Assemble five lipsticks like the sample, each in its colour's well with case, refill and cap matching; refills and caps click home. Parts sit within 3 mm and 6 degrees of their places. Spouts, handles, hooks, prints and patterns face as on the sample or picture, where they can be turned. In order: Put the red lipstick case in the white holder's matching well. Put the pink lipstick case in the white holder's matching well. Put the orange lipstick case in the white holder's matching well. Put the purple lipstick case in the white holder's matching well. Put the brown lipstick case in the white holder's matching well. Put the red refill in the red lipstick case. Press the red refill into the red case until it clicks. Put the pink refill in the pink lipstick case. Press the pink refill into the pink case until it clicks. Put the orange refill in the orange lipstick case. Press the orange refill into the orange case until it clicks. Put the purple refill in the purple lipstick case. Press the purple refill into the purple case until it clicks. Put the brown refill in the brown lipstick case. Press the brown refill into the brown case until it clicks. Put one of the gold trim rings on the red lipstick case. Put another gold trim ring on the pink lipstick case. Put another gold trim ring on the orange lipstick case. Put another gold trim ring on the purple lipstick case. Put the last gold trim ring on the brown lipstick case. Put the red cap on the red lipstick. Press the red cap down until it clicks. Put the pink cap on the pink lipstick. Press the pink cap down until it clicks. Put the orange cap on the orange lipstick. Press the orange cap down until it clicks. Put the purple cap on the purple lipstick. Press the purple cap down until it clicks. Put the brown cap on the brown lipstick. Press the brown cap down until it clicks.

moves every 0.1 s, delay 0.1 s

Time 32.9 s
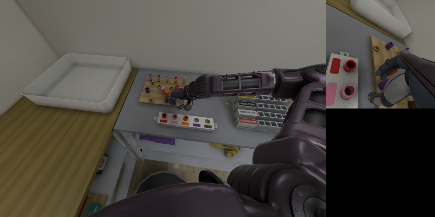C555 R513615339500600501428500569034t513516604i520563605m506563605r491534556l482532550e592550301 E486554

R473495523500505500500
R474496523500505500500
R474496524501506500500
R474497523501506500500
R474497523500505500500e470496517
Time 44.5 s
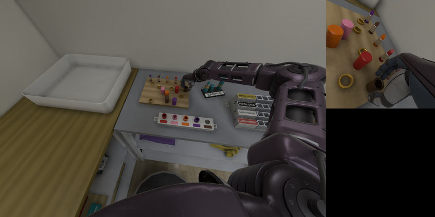C555 R533623375500600500447500585034t513516604i520562605m506563605r492534555l482533550e585554308 E486554

Rt500504500i500495500m500495500
Rt500504500i500495500m500495500
Ri500495500m500495500
Rt500504500i500495500m500495500
Rt500501500i500495500m500495500
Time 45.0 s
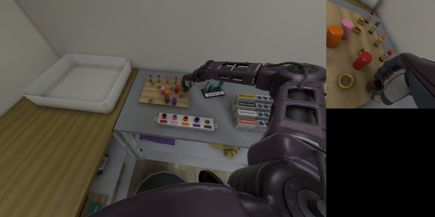C555 R533623375500600500447500585021t513521604i520554605m506555605r492534555l482533550e585554308 E486554

Ri499499500m500499500
Rt500507499i499498499m500498499l500500499
Rt501513497i499496498m499496498r500500498l501500498
Rt501515496i499494498m499494497
R500495497t501513496r500500497l501500498
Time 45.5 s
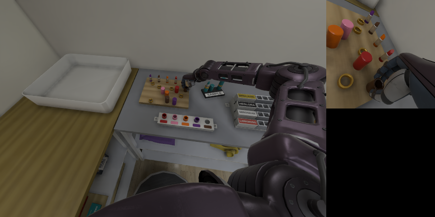C555 R533623375500600500447500585018t513523604i520553605m505553605r492534554l482533549e585554308 E486554

R501490494t501513496i499492498m500493497l501500498
R506487482500499500500r500500498e515492488
R511488468500497500500r500500498l500500498e525493478
R517490454500496500500e534496467
R521493446500495500500r500500498l500500498e537501458
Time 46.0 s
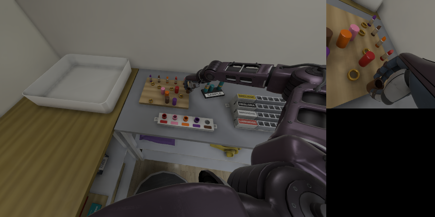C555 R536619367500600500445500584017t513523604i520552605m505553605r492534551l483533546e590552303 E486554

R522496443500495500500e536504453
R522498441499494500500r500500498l500501498e533506449
R521500442499494500500
R521502443499494500500
R520505446499495500500r499501499l500501499
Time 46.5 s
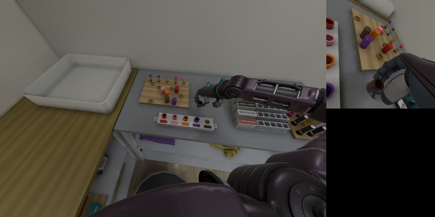C555 R547617339500600501438499578017t513523604i520552605m505553605r492534548l482534543e606554280 E486554

R518507452499496500500
R512508466499497500500
R507508479e503506477
R502506491r500501499l500501500e501504491
hold
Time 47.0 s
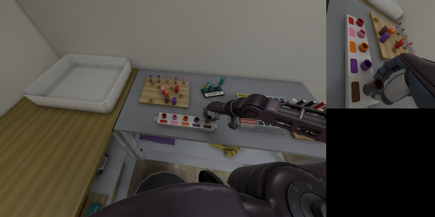C555 R553620322500600500434500575017t513523604i520552605m505553605r491534548l482535543e613556259 E486554

hold
hold
hold
R499501500500499501500
R500502500500499502500
R500503500
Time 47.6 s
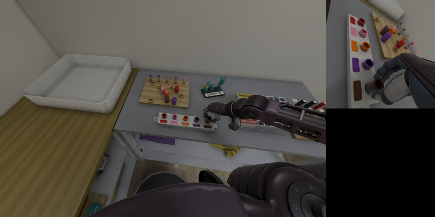C555 R553621322499600500433499574017t513523604i520552605m505553605r491535547l482535543e613556258 E486554

R499504500
R498506500
R499507500
R499506500
R499506500
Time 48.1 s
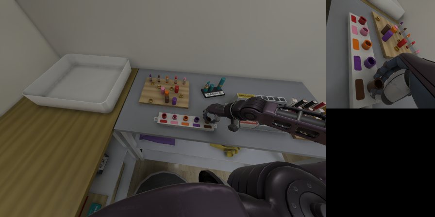C555 R554623322498600500433499574017t512523604i520552605m505553605r491535547l482535543e613556259 E486554

R499506500
R499506500
hold
hold
Rt502512497m500494498r500501500
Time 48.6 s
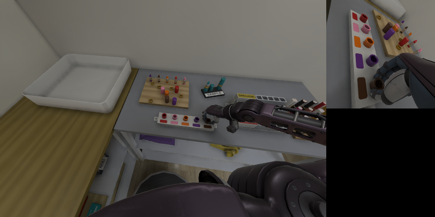C555 R554626322498600500433499574018t512522604i520552605m505553605r492536547l482535543e612556260 E486554

Rt501505499i499497499m500497499
Rt500499500i500501500m500501500r500499500
Rt500497500i500503500m500503500r500499500
Rt500496500i500504500m500504500
Rt500494500i500509500m500507500r500500501l500499501
Rt500494500i500507500r500499505l500498504
Rt500494500i500504500r500499504l500499503
Rl501499505
R499495500r500500502
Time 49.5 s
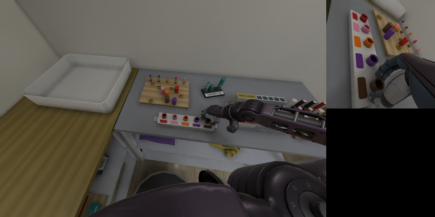C555 R554626322498600500433499574033t512516604i520561605m505561605r492534551l482534546e612556260 E486554

R499489501t501499501r500500504
R495483508500501500500t501505500i499498500m500498500l500500502
R489480519500502500500t500502500i499500500m500500501
R482481533500502500500t500504500i500498500m500499500
R476483546500503499500t500501500i500501500m500501500
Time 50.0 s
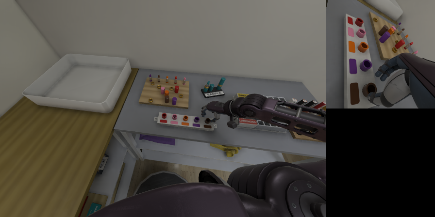C555 R552620325498600500434499575031t513516604i520560605m505560605r492534555l482533550e612556262 E486554

R473486553500504499500t500501500
R471487555501504499500i500501500e477490556
R472490554501504500500
R473491554501504500500
R472493554500504500500e464490547
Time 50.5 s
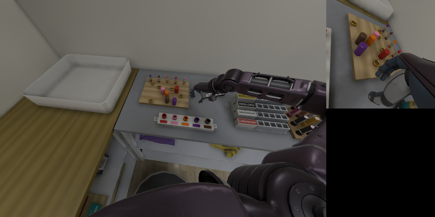C555 R540614349499600500438500579031t513518604i520561606m505561605r492534555l482533550e602553288 E486554

R472493555501504499500e461491545
R472494556501504499500e457493542
R473497555501504499500e455499538
R475499552501504499500e454501533
R477501547501504499500
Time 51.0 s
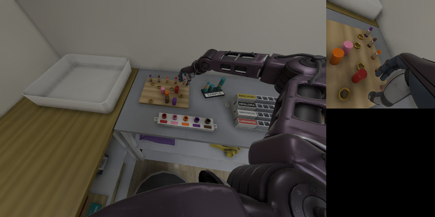C555 R527611377499600499444500583031t513518604i520561606m505561605r492534555l482533550e583549309 E486554

R482503536
R488505524
R495504512501501500500
R499502504501501500500
hold
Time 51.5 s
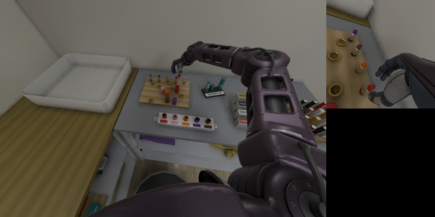C555 R519612393500600499447501585031t513518604i520561606m505561605r492534555l482533550e566552319 E486554

hold
hold
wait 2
R500499498
hold
hold
